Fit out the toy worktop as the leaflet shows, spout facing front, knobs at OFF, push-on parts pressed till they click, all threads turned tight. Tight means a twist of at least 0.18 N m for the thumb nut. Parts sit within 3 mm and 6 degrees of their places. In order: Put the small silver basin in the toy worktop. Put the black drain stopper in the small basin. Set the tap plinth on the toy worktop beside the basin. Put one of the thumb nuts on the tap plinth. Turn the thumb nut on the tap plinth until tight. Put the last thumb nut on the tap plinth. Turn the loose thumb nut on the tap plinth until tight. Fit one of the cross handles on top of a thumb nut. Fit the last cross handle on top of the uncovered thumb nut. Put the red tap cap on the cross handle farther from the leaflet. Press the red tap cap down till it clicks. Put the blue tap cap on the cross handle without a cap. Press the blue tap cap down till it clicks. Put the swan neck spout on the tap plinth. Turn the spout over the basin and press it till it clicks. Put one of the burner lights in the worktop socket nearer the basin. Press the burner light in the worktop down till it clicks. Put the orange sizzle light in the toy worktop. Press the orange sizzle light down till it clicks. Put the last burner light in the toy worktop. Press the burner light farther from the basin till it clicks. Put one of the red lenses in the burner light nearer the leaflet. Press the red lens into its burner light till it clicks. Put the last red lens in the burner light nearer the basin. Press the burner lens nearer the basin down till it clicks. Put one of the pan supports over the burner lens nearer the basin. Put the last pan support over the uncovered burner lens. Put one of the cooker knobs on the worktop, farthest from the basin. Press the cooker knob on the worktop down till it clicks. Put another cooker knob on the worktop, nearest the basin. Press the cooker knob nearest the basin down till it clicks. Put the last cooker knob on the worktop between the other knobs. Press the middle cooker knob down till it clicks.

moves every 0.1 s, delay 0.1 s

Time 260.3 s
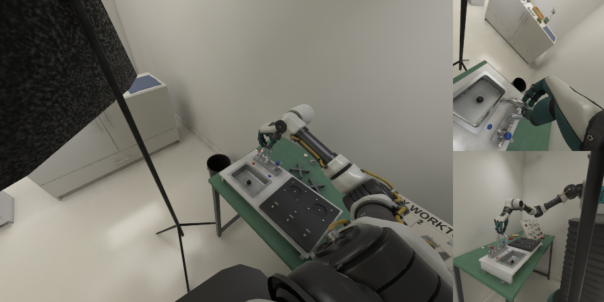C544 R544633394508600506429501570000t514546620i524553623m503550621r490543556l478542551e587597301 E470544

R500504499t508534476i495481490m502486492
R499502499t506521485
R499500499t499482511i501507505m501510510r500497510l501497509
Rt499483511i501506505
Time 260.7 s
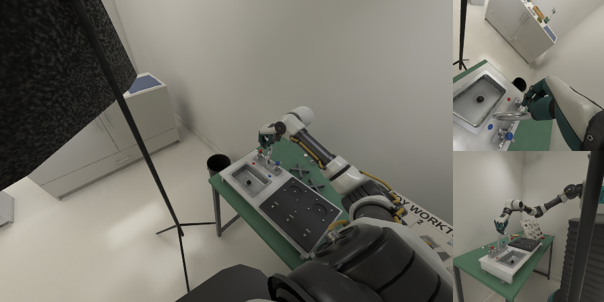C544 R544634394508600506429501570000t516559615i524550622m505541617r490542558l478541553e586598301 E470544

Rt499485509i500503503m501509508
Rt499483507m501512506r500500502l500500502
R499490499t499468506i499514500m501525505
R499480499t498463505i501520501m501528504
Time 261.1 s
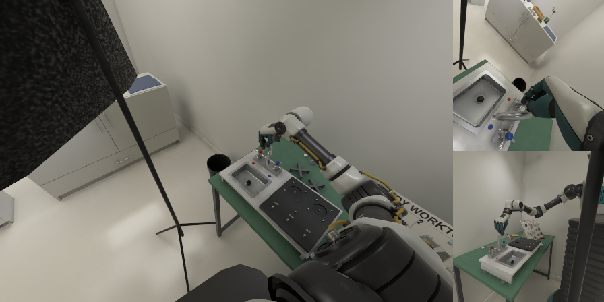C544 R544634394508600506429501570000t516557618i525554625m505544619r490540566l479539560e587598301 E470544

R501476498500496500500t497463506m501529506
R503481496499490501500t497476503i500511501
R506490494498484502500i499503500
R507495493497481502500t500498500
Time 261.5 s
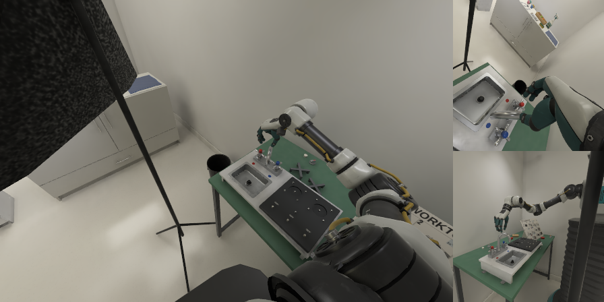C544 R545627393506600506422501562037t514521624i525573626m506573625r490540566l479539560e590591303 E470544

R506498493497481502500t501500500i499500499
R505499494498482502500
R504499495498484502500
R504499495498486502500
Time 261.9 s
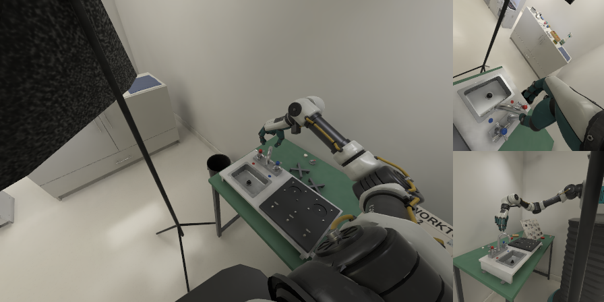C544 R547627391502600504409500541038t515521624i524573625m506573625r490540566l479539560e590588305 E470544

R502498496499490501500
hold
hold
hold
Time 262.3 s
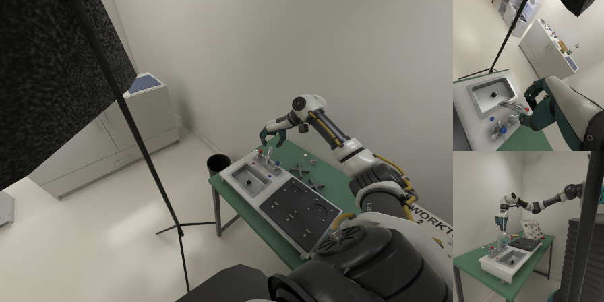C544 R548627390501600503406500533038t515521624i524573625m506573625r490540566l479539560e589588306 E470544

R500506499499499499500t500504500i500495500m500495500
R500513500
R499518500t500500501i499500500m500499500
R500517500t501513498i499494499m500494498r500500499l500500499
R500513499t500501500i500499500m500499500r500500501l501500500
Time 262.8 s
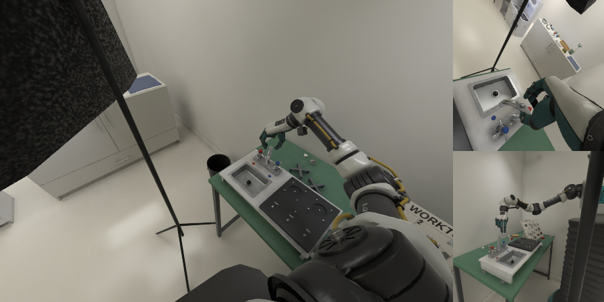C544 R548632390502600502405501532032t515523624i524570625m506570625r490540566l479539560e586592306 E470544

R500507498t501514496i499492498m500492498r500500499l500500499
R499502498t500495501i500502500m500502501r500500501l500500501
hold
Ri501504501
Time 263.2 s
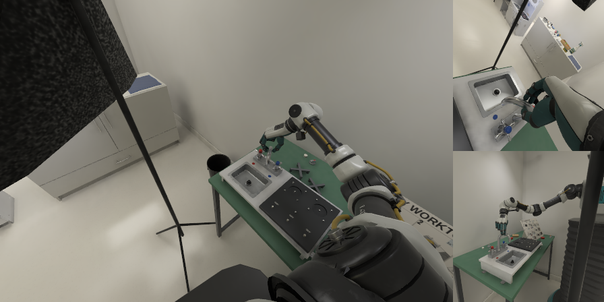C544 R548636390502600502405501532020t515531623i523566624m506566624r490540566l479539559e586593306 E470544

hold
hold
Rt500505500i500496500m500495500
hold
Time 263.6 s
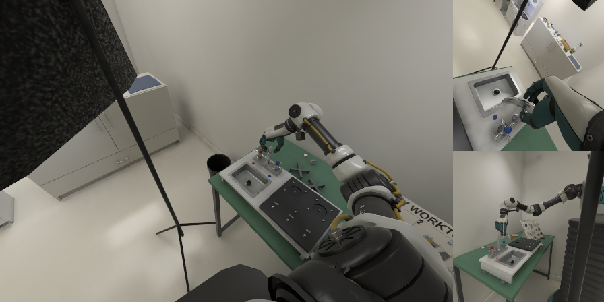C544 R548636390502600502405501532027t515526624i524568625m506568625r490540566l478539560e586593306 E470544

Rt500505500i500496500m500495500
Rt500504500i500496500m500495500
Rt500504500i500496500m500495500
Rt500504500i500496500m500495500
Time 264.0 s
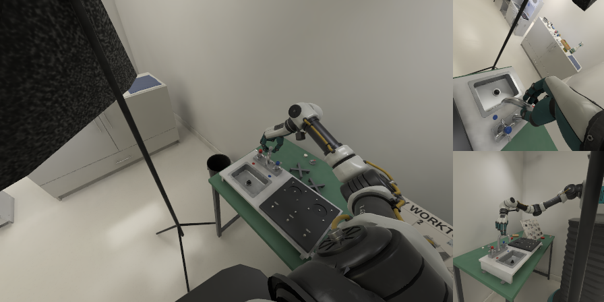C544 R548636390502600502405501532016t515531625i524562625m506561626r490540566l478539560e586593306 E470544

Rt500499500i500496500m500501500
Rt500510497i499497499m500495498r500500499l500500499
R500499499t503529488i498488495m499487493r500500497l501500498
Rt506544476i497481491m499478488l501500497
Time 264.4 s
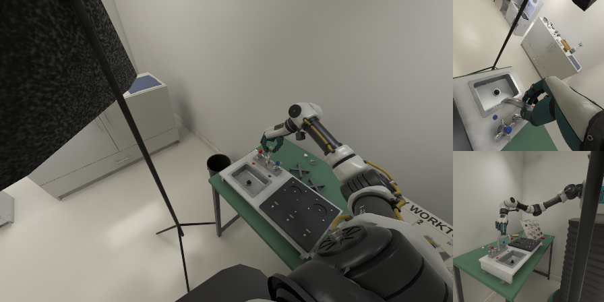C544 R549636390502600502405501532013t515533624i524561625m506560625r490540565l478539559e586593306 E470544

Rt507545473i496478490m498477487r500500497
Ri496478490m499477487r500500497l501500497
Ri497477490m500477487r500500497
Rt505543474i500477489r500500497l501501497
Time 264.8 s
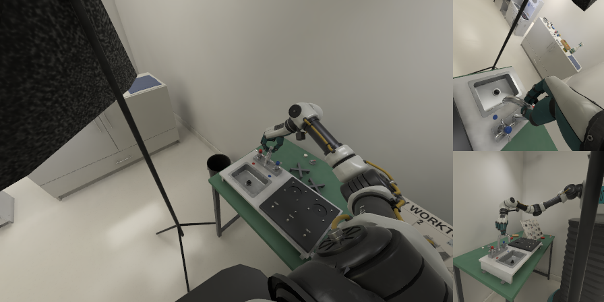C544 R549636390502600502405501532011t517534624i526560625m508560625r490540561l479539556e586593306 E470544

Ri494478490r500500497
Rt506544473i491481491m497476486l500500498
Rr500501497l500500498
R499499500500499500500
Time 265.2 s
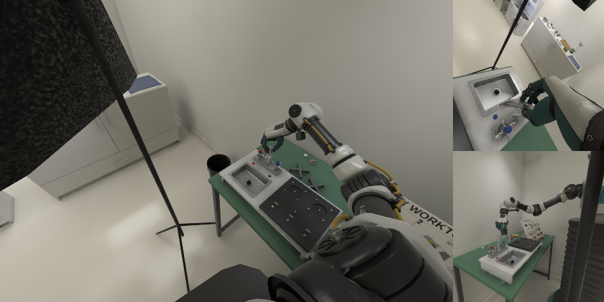C544 R549636390502600502405501532010t513534624i528557624m507561626r490540558l479539553e586593306 E470544

hold
R498499500500502500500t510544473i492481491m498475485r499501499l500501499
R495500501500512499500
R492500503500522499500
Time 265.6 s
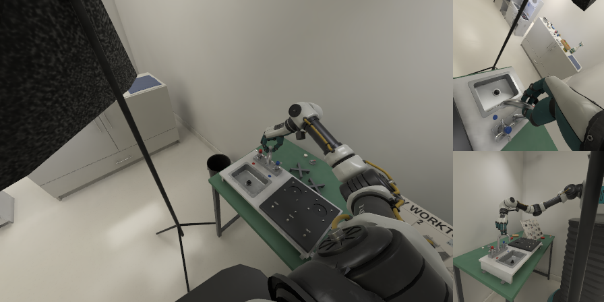C544 R548636390502600501407501536011t513534624i525559624m506560626r490541557l479540552e586593306 E470544

R490500504500529500500t510544473i495479490r500502499l500501499
R490499506501531500500
R490499507501532500500
R491499508501530500500
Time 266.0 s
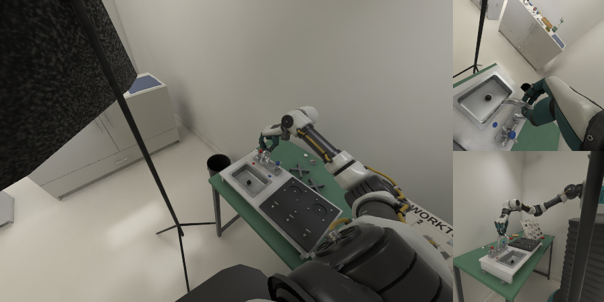C544 R545636393502600501428501569011t514534624i525559624m506560625r490543556l478541551e587596302 E470544

R493499505501520500500
hold
R499499500
R500499499500500499500
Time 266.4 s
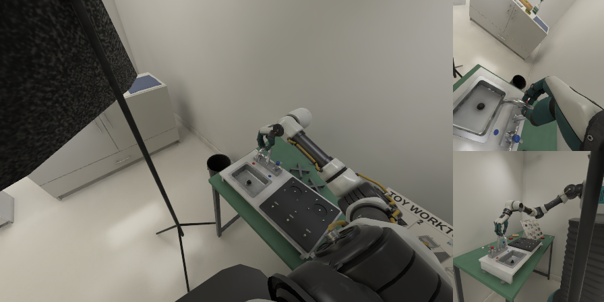C544 R543636394502600501441500581011t514534624i525560624m506560625r490543556l478541551e585600301 E470544

hold
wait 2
R500499498500496499500
R501499497500493499500t510544473i495478489
R502499497500494500500
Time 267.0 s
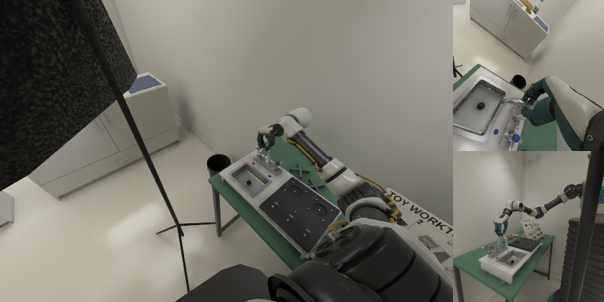C544 R543636394503600501439501579011t515534624i525560624m506560625r490543556l478541551e585599301 E470544

hold
R500499499
hold
hold
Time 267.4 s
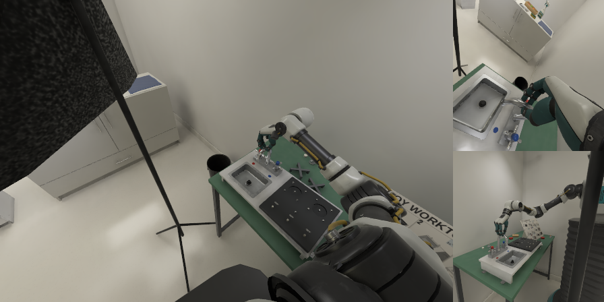C544 R544636394502600501436501577011t516534624i527559624m506560625r490543556l478541551e586598301 E470544

R502499502498498501500
R505498504496497502500i493477489
R505500503496497502500
R503504501
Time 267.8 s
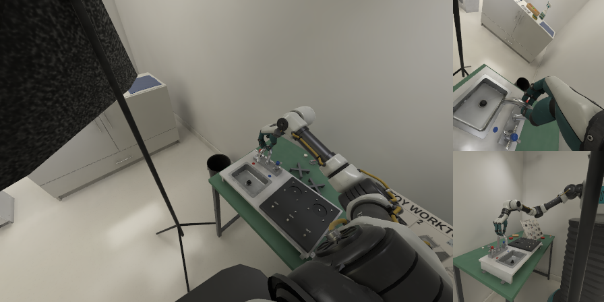C544 R545635395500600497434502575011t517534624i522560624m506558625r490543556l478541551e585598303 E470544

R501507500i498477490m499478487
R502509500
R503511500
R504513501
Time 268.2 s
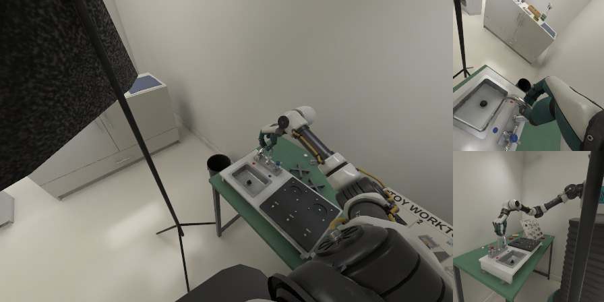C544 R545636396499600497433501574010t521534624i521561625m506557624r490543556l478541551e584598304 E470544

R504513501t502544473i499477490m498480488
R504513500
hold
hold
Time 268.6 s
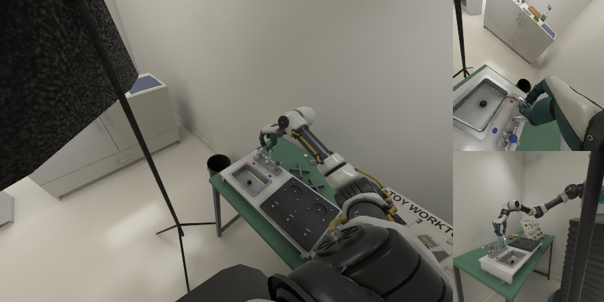C544 R546637396499600498432501574010t521536623i517561625m506558624r490543556l478541551e584599305 E470544

hold
R502507498t500523490i502486495m499489495
R500502498t500499500i500499500m500499500
R500500498t500497500i499501500m500501500
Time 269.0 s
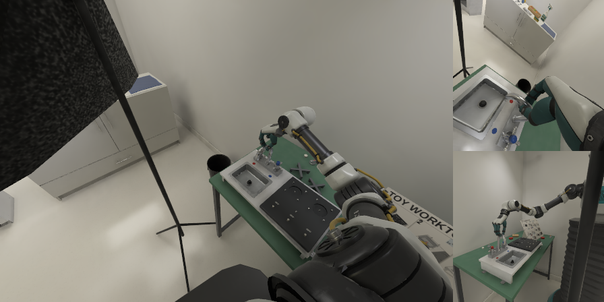C544 R545636396499600497433502574011t521536623i518563625m506560624r490543556l478541551e584599304 E470544

R500499498t500495500i499503500m500503500
R500498497t498487501i499510500m500509500r500499502l500499501
R499495496t496487501i501513499m501511500r500497503l500498505
R498491496t495491501i503507500m501508500r500498506
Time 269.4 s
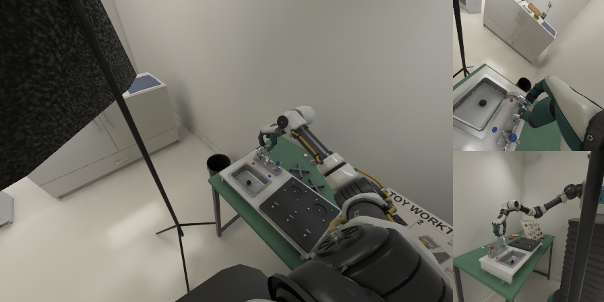C544 R545636395500600496433503574031t520525624i518572625m506569625r490542557l478540552e583599303 E470544

R498487498i505500500r500499504
R499481499t497499500
R499479500i503498500r500500502l501500502
R499484499
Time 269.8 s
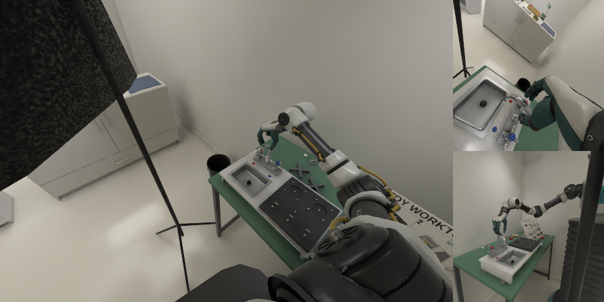C544 R545631395500600496433502574037t516521624i523573625m507573625r490541562l478539556e585596304 E470544

R499492499r500500502
Rr500500502l500500502
Rr500500502
Rr500500502l500500502
R498501499501504500500t500504500i500498500m500498500
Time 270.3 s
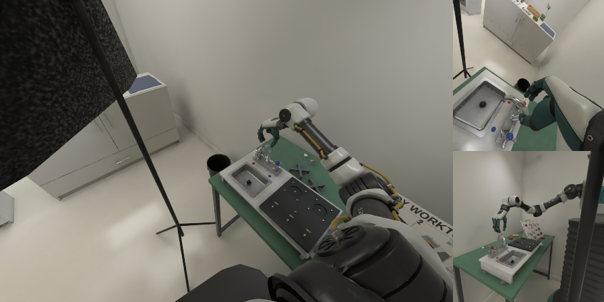C544 R545629395500600496433503574037t516521624i524573625m507573625r490541565l478539559e585595305 E470544

R496506500502512499500t501519496i499491498m499491498r500500499l501500499
R495510501502518499500t500506499i500497499m500497499r500500501l501500500
R495511501502520500500t502522493i499488497m499489496r500500498l500500498
R497510500502516500500t499491502i501503501m500503501r500500501l500500501
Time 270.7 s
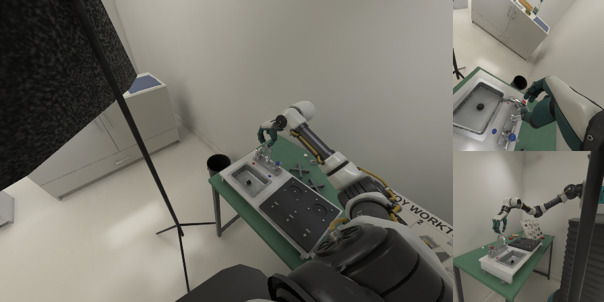C544 R544632396500600498446501584020t516532622i523567624m506567624r490541565l479539559e583600302 E470544

R498511499m500503502
R499509499501503499500
R499507499i500502501
hold
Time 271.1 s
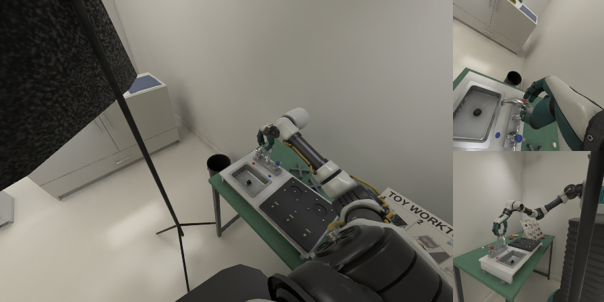C544 R543636396500600500456500590029t515525624i524569625m506569625r490541566l479539560e582603301 E470544

hold
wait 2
Rt500504500i500495500m500495500
hold
Rt500504500i500494500m500495500
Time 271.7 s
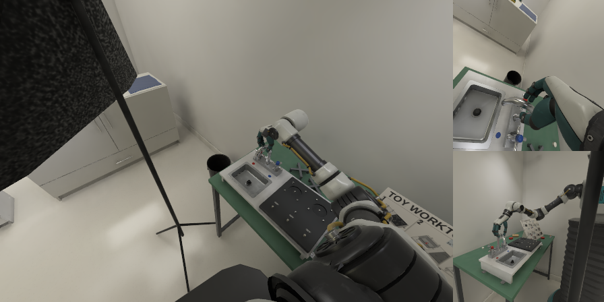C544 R543637396500600500456500590026t515526624i524567626m506567625r490541566l479539560e581604300 E470544

Rt500503500i500494500m500495500
Rt500503500i500494500m500495500
Rt500503500i500494500m500495500
Rt500503501i500499500m501500500
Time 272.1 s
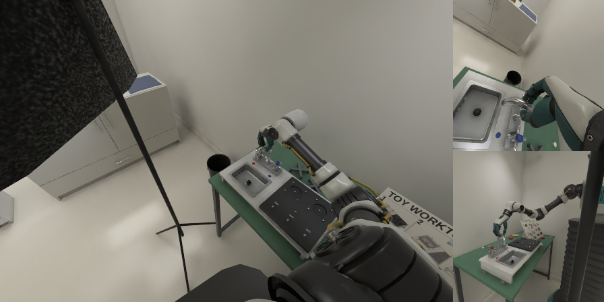C544 R543637396500600500456500590017t515530624i524561626m506561626r490541566l479539560e581604300 E470544

Rt500499500i500498499m500499499
R500499498t501512496i498491497m500493497r500500499l500500499
Rt503525490i497485494m499486494r500500497l500500497
Rt504534484i496480491m499482491l501500497
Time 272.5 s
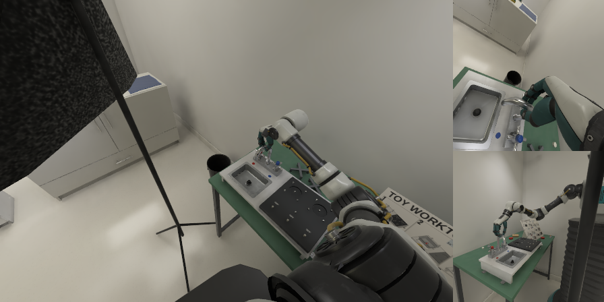C544 R543637396500600500456500590013t515532624i524559626m507560625r490541565l478539559e582604300 E470544

Rt504532485i497481492r500500497
Rt504532485i497481492r500500497l501501497
hold
Rr500500497
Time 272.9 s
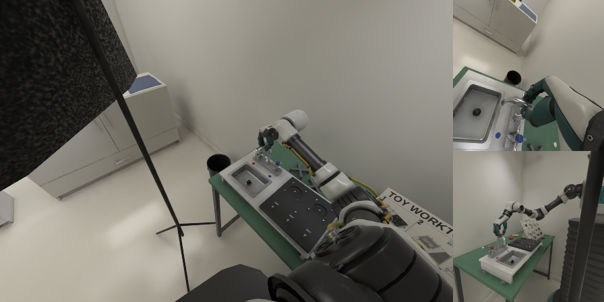C544 R543637396500600500456500590011t516533623i523559625m509559625r490541561l479540555e582604300 E470544

Rr500500497l500500498
hold
Rr500501497l500500498
R498494498
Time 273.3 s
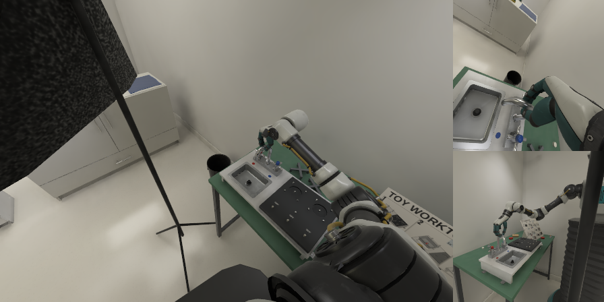C544 R543637396500600500456500590011t516533623i523559625m509559625r491541558l479540553e582604300 E470544

R498491498
R497491498m496483491r499501499l500501499
hold
hold
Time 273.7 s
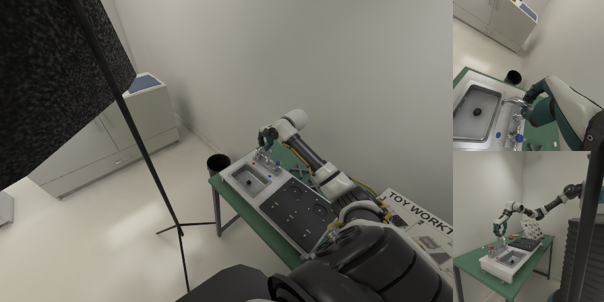C544 R543637395500600499456501590012t515533624i523559626m505559625r490542556l478541551e581604299 E470544

R499491498
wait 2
R499490498
R498489498
R498489498
